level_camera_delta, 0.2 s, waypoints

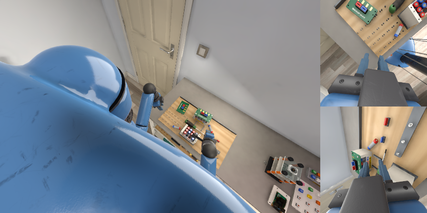R 337 767 196, 36 72 59, -20 68 -71, 30. L 8 717 390, 32 95 -2, -6 0 -100, 30. Base. Camera 874, 0 88 48, 100 0 0

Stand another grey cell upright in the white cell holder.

R520507508505520527500 L500500500 B500500500
